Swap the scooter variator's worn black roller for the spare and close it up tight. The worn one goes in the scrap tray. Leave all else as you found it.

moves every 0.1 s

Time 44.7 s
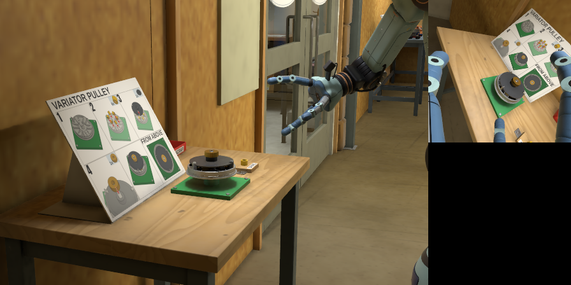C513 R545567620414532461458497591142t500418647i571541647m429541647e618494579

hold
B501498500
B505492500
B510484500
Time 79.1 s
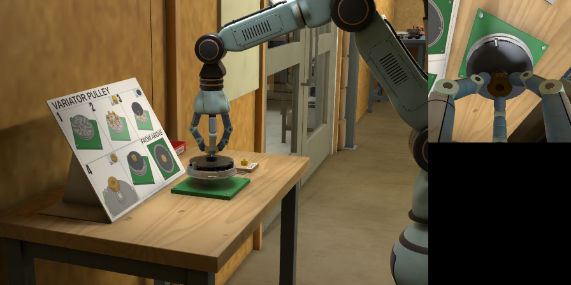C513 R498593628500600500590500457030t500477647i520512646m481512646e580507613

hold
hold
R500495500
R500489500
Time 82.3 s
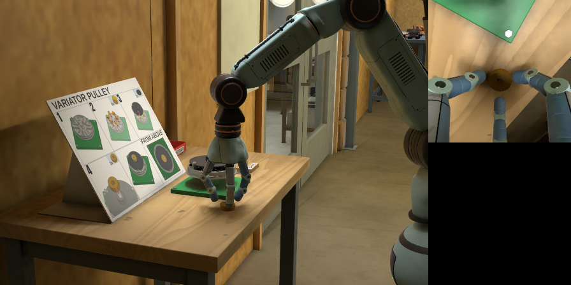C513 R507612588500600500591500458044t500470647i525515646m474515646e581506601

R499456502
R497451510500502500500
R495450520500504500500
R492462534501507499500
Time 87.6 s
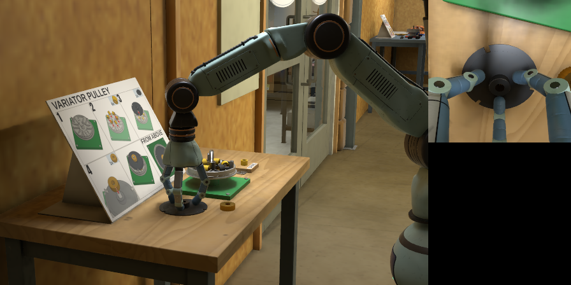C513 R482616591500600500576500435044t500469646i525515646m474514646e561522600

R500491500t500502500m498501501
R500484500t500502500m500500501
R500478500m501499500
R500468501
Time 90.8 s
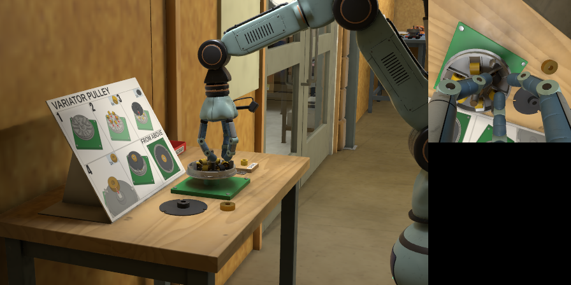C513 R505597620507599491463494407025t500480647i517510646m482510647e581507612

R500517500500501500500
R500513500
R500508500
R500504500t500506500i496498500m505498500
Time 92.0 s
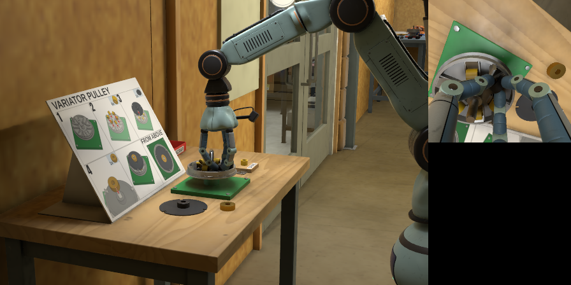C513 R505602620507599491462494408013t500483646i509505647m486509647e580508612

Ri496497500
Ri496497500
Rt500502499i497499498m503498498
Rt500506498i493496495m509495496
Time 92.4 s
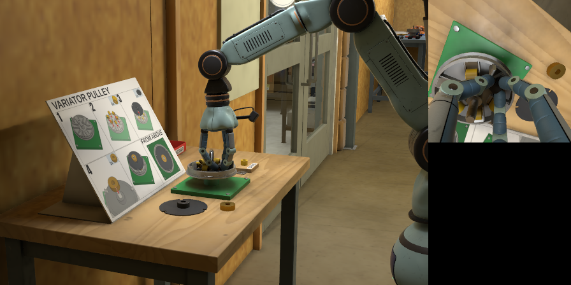C513 R505602620507599491462494408011t500483646i506504647m486508646e580508612

Rt500510496i488494492m513492493
Rt500507497i492496495m510493495
hold
Ri494496496
Rm509492495
Rm509491494
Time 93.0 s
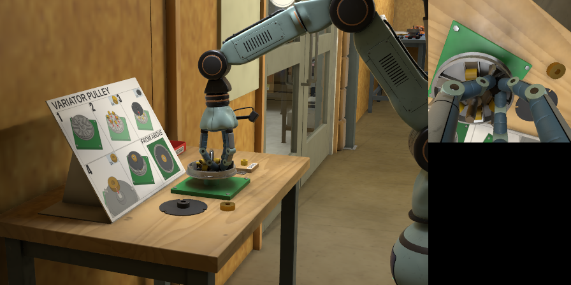C513 R505602620507599491462494408008t500485646i505503645m487509646e580508612

R500499501t500506497i493496496m510491494
R500495501t500508497i492495495m511490493
R500490501t500509496i490494494m512489492
R500486500t500507497i493496496m509490494
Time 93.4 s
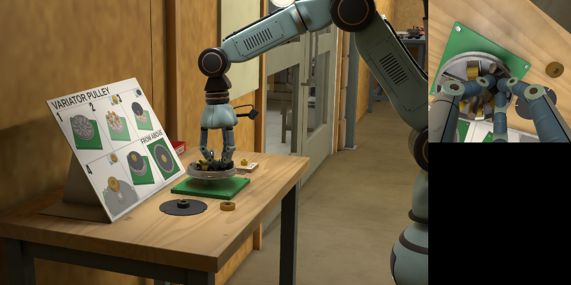C513 R505600620507599491462494408006t500485646i504502645m488508646e580507612

R499483500t500506497i496499498m507492496
R499476502500501500500
R499471506501504500500
R496473519503511501500m507492495
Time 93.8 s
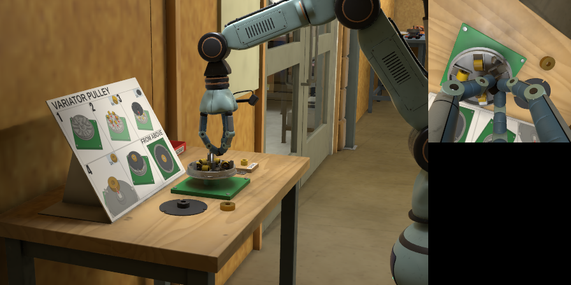C513 R504590621506599492460495408007t500484646i504502645m488508646e583506612

R493481533506519503500
R491490542507524504500
R490497544507526505500t500508496i496498497m508491494
R491500544506525506500t500509496i495497497m509490494
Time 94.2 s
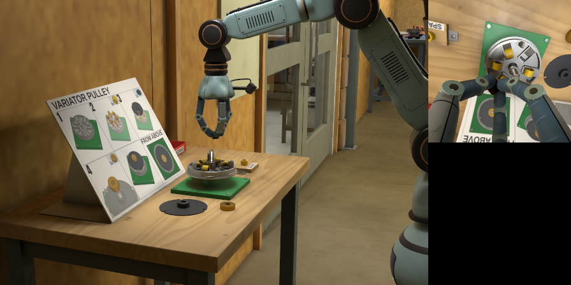C513 R501585638500600500433500426007t500484646i504502645m488507646e583506615

R491501544506525507500t500510495i493496496m510490493
R491501543505525507500i493496495m511489492
R490501545505526507500
R490501544505525508500i494497496
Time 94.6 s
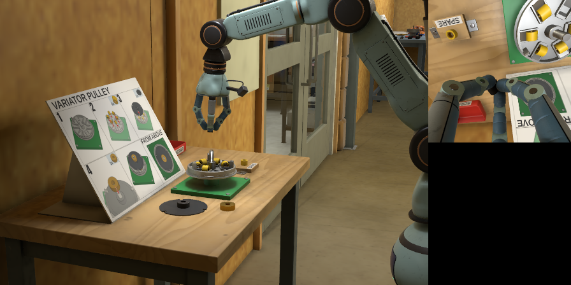C513 R497585658492599509410496457006t500485646i503502644m488507646e581509620

R491501543504525509500t499510495
R491501543504526510500
R489501542504525511500
R487501540503526511500i495497497
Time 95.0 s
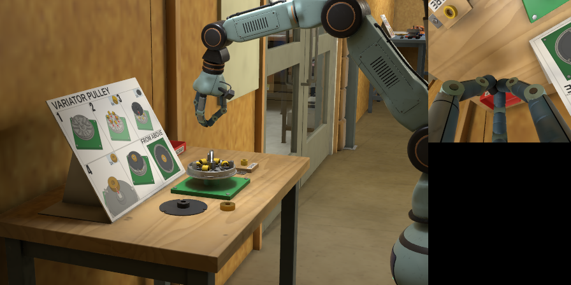C513 R493586677483597519401484493006t500485646i503502644m488507646e579512625

R486501539502526512500
R485502538501527514500
R484502536501528515500
R482502534500528516500t499511494i495498497m510488492
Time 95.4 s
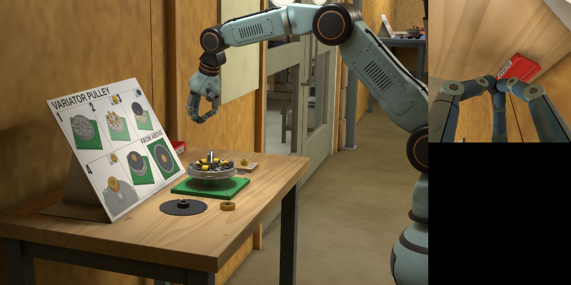C513 R486586694475592529412466533006t500485646i504502645m488507646e575517631

R480502530500527517500
R478502528499528519500
R476503525498528520500t499510495i496498498m510488493
R475504523497528521500
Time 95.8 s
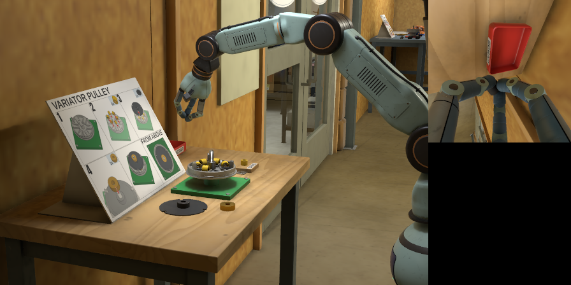C513 R477587707466585540444448565006t500485645i504502645m487507646e571523635

R474506522497527521500
R474509521496525522500
R474514519495524523500
R479521516496520520500
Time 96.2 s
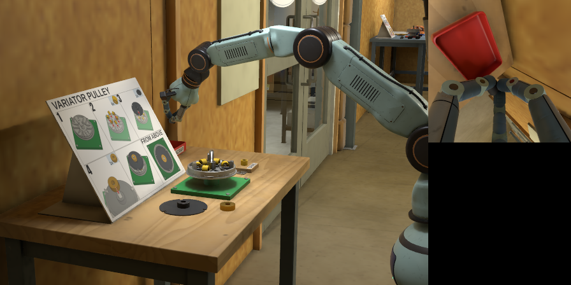C513 R466590717458576549491442581007t500485645i504502645m487507646e565532639

R483527513497515516500
R489526507498509510500
R495522502t499510495i497498498m511488492
R499512500t499509496i499499499m509489493
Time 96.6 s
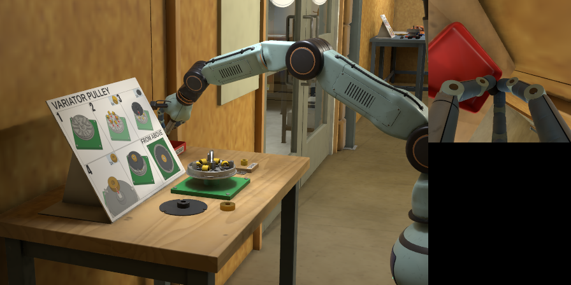C513 R461601721455571554513445583007t500485645i504502645m487507646e561539642

Rt499507497i500499500m507491495
R500501499t499507497m508491495
Rt499508496m508491494
R500502500t499508496
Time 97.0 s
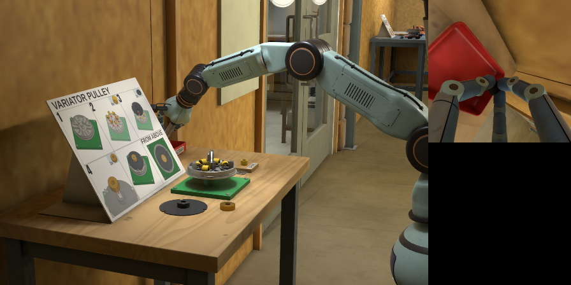C513 R461602721454571554513445583008t500485646i505502646m488507646e561539641

R499508502
R498516503
R498520502
R499520501
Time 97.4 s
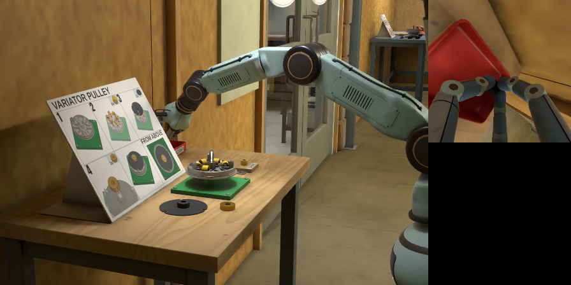C513 R460608722454571554513445583008t500484646i505502646m488507645e560542643

R500517500
R500513499t500506497i499500499m506493496
R500506500t500502499m502498499
R500503500t500499500i501501500m499500500
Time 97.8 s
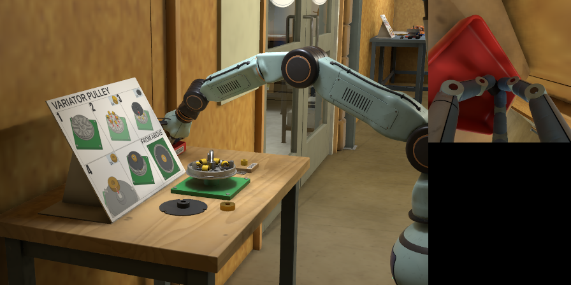C513 R460613722454571554513445583008t500484646i506503646m488508645e559544643

Rt500497500i503501500m497501500
Rt500495500i505502500m495501500
Rt500494500i513507500m494502500
Rt500497501i510507501
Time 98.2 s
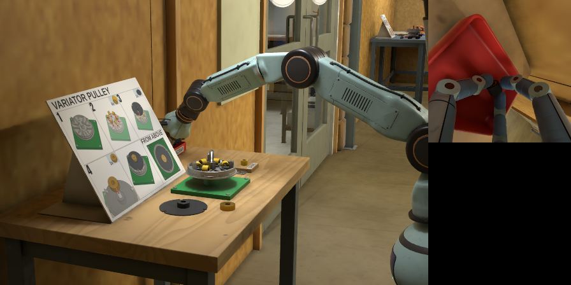C513 R460614722454571554513445583018t500480645i511505646m484510646e559544643

Rt500497501i507505501m499501501
Rt500497502m500500501
hold
hold
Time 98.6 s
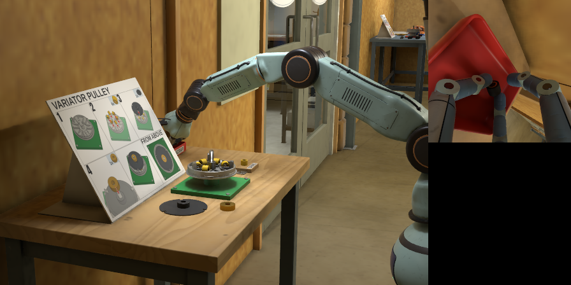C513 R461613722454571554513445583025t500480646i518510646m482511647e559544643

R501491500
R503481499t500496501
R509471496500501501500t500500501
R516467492498501501500t500502500
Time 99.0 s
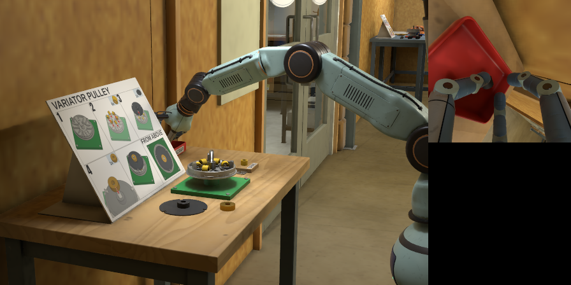C513 R462606721454570554514445583027t500476647i518510646m482511647e561539642

R526464488494502503500
R534467485489504506500t500497499i504503500m496502500
R539474483485506509500
R541482483481507510500
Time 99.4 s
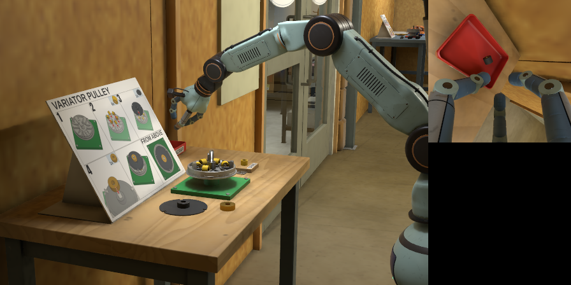C513 R476593714450573547523459588032t500476647i520512646m479512647e574521636

R540489483479507510500
R540493483477508510500i501500500
R541497482476509510500
R540500483475509509500
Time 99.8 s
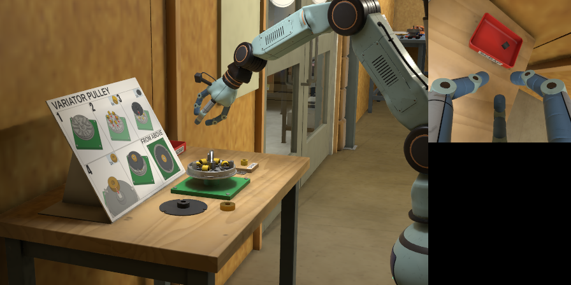C513 R493589706442576529538493592035t500475646i522513646m478513647e587509632

R540501483475509509500
R539502483475509508500
R539502483474509507500
R539502483473508507500
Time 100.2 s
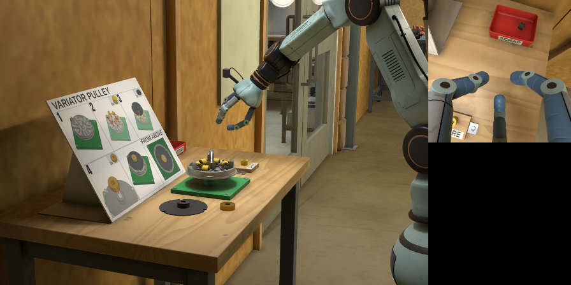C513 R510590697435575510548531582035t500475646i522513646m478513647e597503629

R539503483473508506500
R538503483473508505500
R537505482473508504500
R536507481472507503500
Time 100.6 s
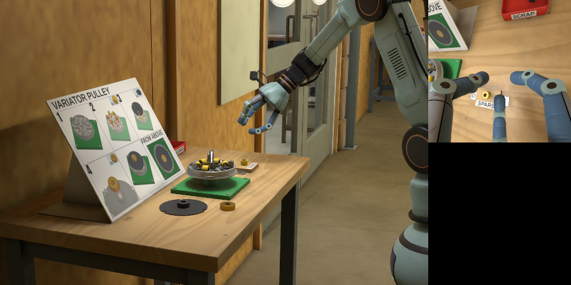C513 R526591689428569490553563557035t500475646i522513646m478513647e603501629

R533512479471507503500
R527518478472506502500
R510525480479504501500
R493529483488502500500
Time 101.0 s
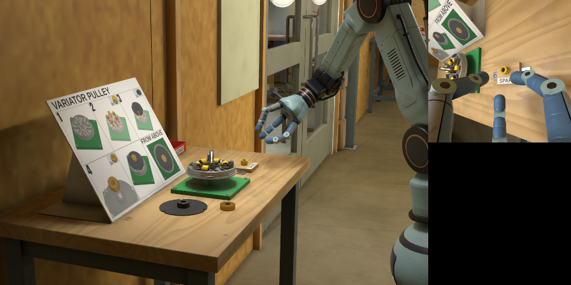C513 R536598679424559473553581525035t500475646i522513646m478513647e603503635

R486526488495501500500
R487519493498500500500
R493509497
hold
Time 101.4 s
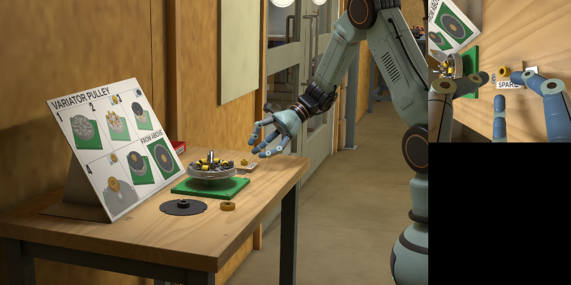C513 R531606676423557471553582520035t500475646i522513646m478513647e599507639

hold
R492504498
R484509496
R482510495
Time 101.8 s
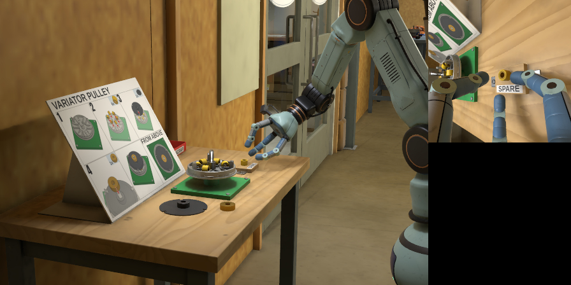C513 R527608675423557471554582520035t500475646i522513646m478513647e598508640

R486508496
R489507497
R491506497
R494504497
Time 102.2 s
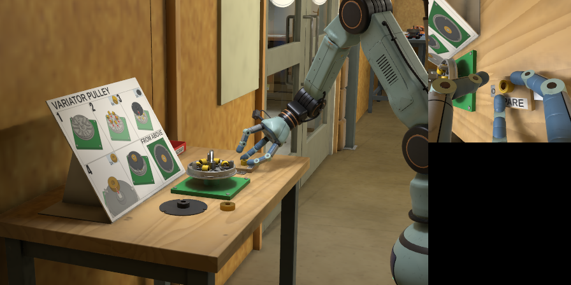C513 R522611674423557471553582520035t500475646i522513646m478513647e595510641

R497503499
R499501500
hold
Rt500505500i496498500m504497500
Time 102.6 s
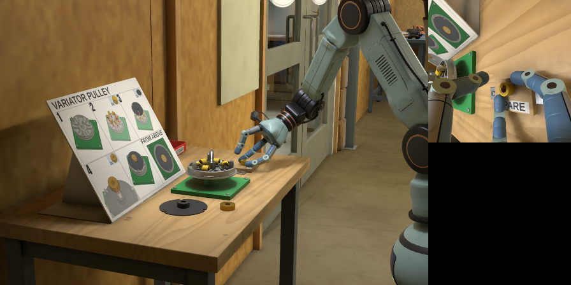C513 R521611673423557471553582520035t500475646i522513646m478513647e594510641

hold
Rt500505500i496498500m504497500
Rt500505500i496498500m505498500
Rt500505500i496498500m505498500
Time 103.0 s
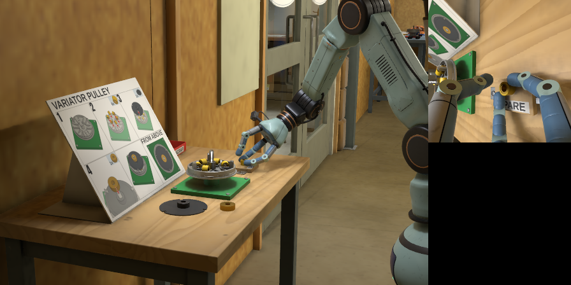C513 R521611673423557471553582520024t500481647i518510647m482510647e594510641

Rt500505500i496497500m505498500
Rt500505500i500500499m500500499
Rt500505500i500500499
Rt500505500m500501499
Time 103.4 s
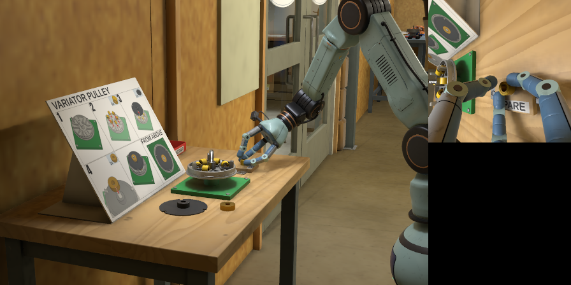C513 R521611673423557471553582520018t500487647i517510647m483509647e594510641

Rt500505500
Rt500505500
Rt500505500
Rt500501499i498499499m503499499
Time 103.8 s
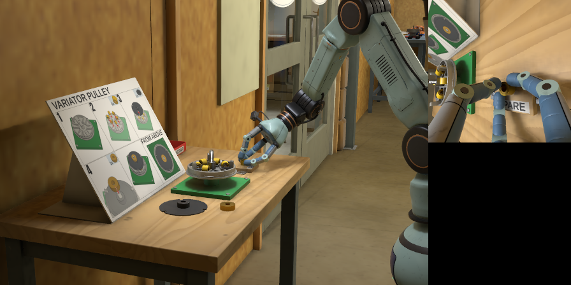C513 R521611673423557471553582520014t500494647i517510646m483509647e594510641

Rt500503497i493496497m507496497
Rt500506495i488494494m512493494
Rt500508495i487493493m514493493
Rt500505497
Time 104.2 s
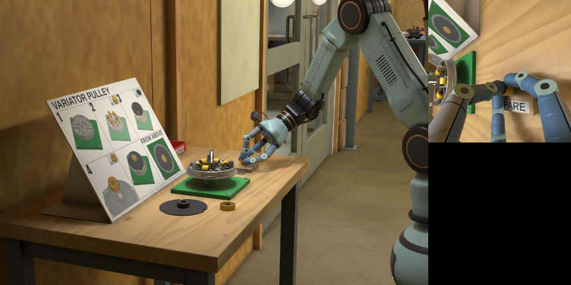C513 R521611673423557471553582520007t500499642i516506645m485506645e594510641

hold
hold
hold
R500495500
R500490500
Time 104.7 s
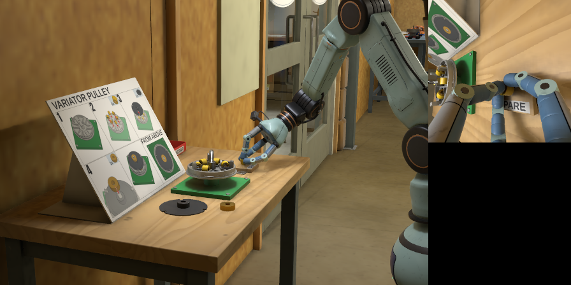C513 R521611673423557471553582520007t500499642i516506645m485506645e594510641

R499486500501500498500
R497485499502499496500
R492487498505498491500
R486490497509498485500
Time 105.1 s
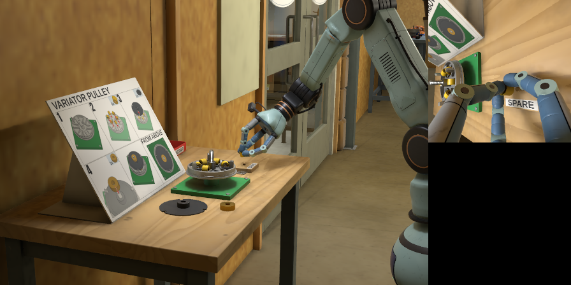C513 R520605673428564472559577524007t500499642i516506645m485506645e596506635

R482494496511497480500i487496494
R480497496512496478500
R478499496513496477500
R478501496513496477500
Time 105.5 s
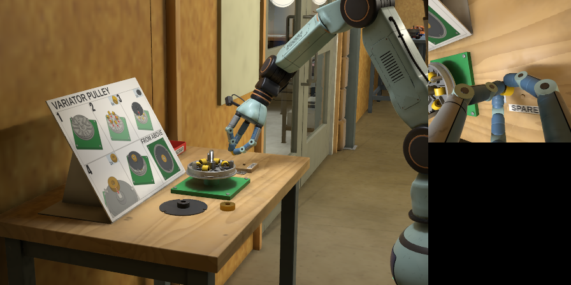C513 R512604671454587481578550539006t500499642i515506645m485506645e592505629

R478503495512496476500
R478505495512496476500i487497495
R480509496511496478500
R484514497509497481500i487497494
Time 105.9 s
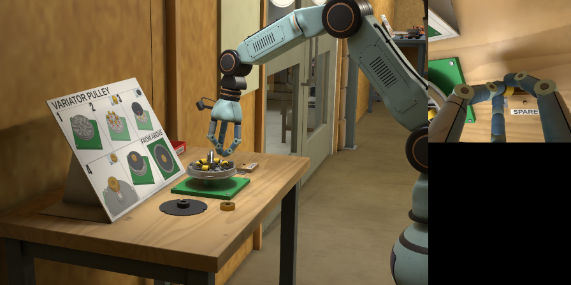C513 R504607670487599495586514549007t500499642i515506645m485506645e579513629

R490519498506498487500t500502499i487496494
R495520499503499493500
R498516500
R500510500i490497495m510497495
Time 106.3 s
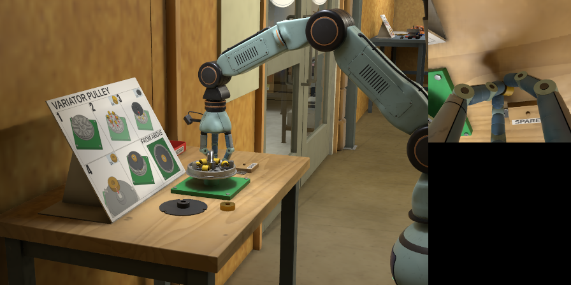C513 R501615669500600500586500551007t500499642i515506645m485506645e571520631

R501505500t500501500i497499499m503499499
Rt500499500i501501500m499501500
R500501500t500497500i503502500m497502500
Rt500494500i504503500m496503500
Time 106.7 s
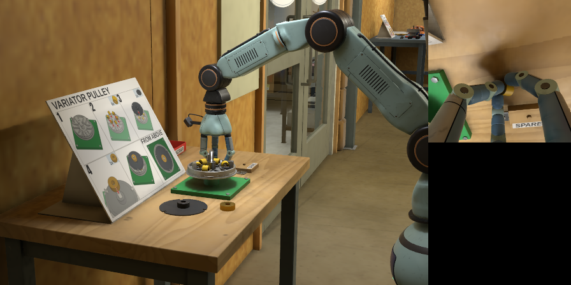C513 R501616669500600500586500551010t500498642i517507646m483506646e571520631

Rt500480502i509507500m492507500
Rt500481504i505505501m495505501
Ri500502501m500502501
R500499500m502500501
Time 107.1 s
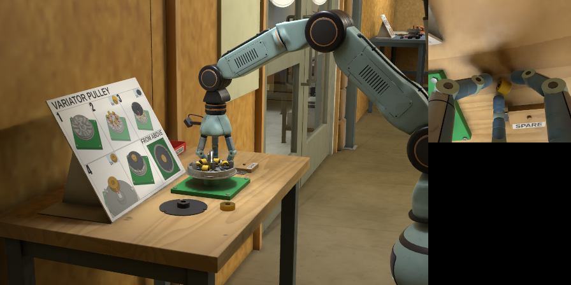C513 R501616669500600500586500551033t500478646i523513646m477512646e571520631

R500495500t500498501
R500490500m501500500
R501489500500503500500
R501490500500507500500t500501500i499500500m501500500
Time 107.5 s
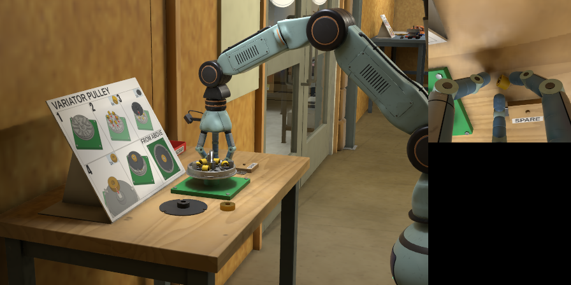C513 R501613669500600500586500551032t500477647i521512647m479512647e572519630

R502492500500515500500t500504499i495497498m506497498
R503493500500522500500t500501500i499500500m501500500
R503494500500525500500t500504498i495497498m505497498
R503494499501524500500t500500501i500500501m499500501
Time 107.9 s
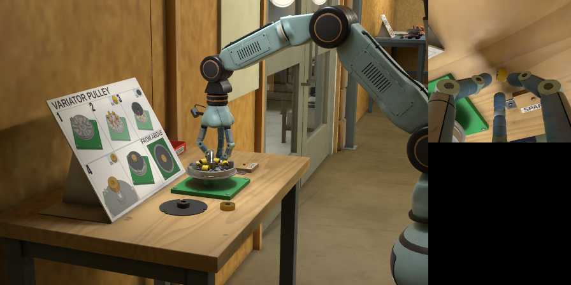C513 R502609669500600500597500522025t500479646i518510646m482510646e574518630

R503495499501519500500t500499501
R502496499500513500500i502501501m498501501
R501498500
R500499501500502500500
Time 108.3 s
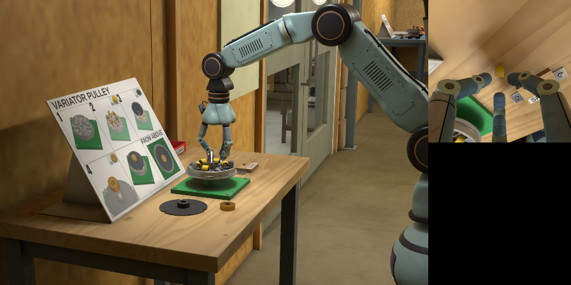C513 R503608669500600500600500502027t500479647i518511647m481510647e575516629

R500500500
hold
hold
hold
R499508501500502500500
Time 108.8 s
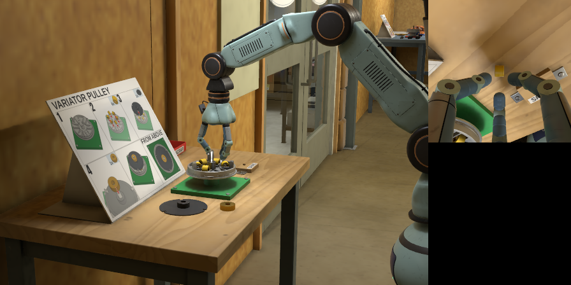C513 R503608669500600500600500501027t500479647i519511647m481510647e575516629

R499515501500503500500
R499515500
R500511500500501500500
R500507500
